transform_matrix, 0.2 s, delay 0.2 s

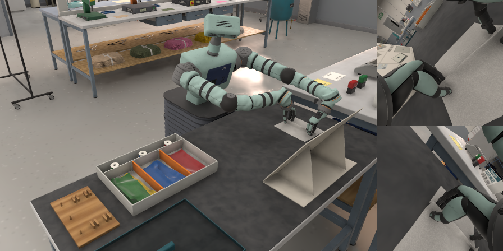R 520 163 13, 0 -1 -100, 6 100 -1, 17, tips 15 25 104, 18 53 105, 3 56 105. L 670 152 13, 0 3 -100, 7 100 3, 19, tips 15 -21 106, 18 -53 105, 3 -53 105. Base. Camera 1323 -1231 856, -66 56 -50, 65 76 0
right matrix: -0.998 0.062 0.003 0.520 0.062 0.998 -0.013 0.163 -0.004 -0.013 -1.000 0.013; gripper: 0.017; thumb: 0.015 0.025 0.104; index: 0.018 0.053 0.105; middle: 0.003 0.056 0.105
left matrix: -0.998 0.066 0.001 0.670 0.066 0.997 0.034 0.152 0.001 0.034 -0.999 0.013; gripper: 0.019; thumb: 0.015 -0.021 0.106; index: 0.018 -0.053 0.105; middle: 0.003 -0.053 0.105
base: 0.000 0.000 0.000

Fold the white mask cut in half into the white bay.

right matrix: -0.998 0.064 -0.001 0.521 0.064 0.998 -0.020 0.162 -0.001 -0.020 -1.000 0.009; gripper: 0.015; middle: 0.003 0.053 0.105
left matrix: -0.998 0.065 -0.001 0.671 0.065 0.997 0.031 0.151 0.003 0.031 -1.000 0.010; gripper: 0.004; thumb: 0.016 -0.031 0.105; index: 0.018 -0.048 0.105; middle: 0.003 -0.048 0.105
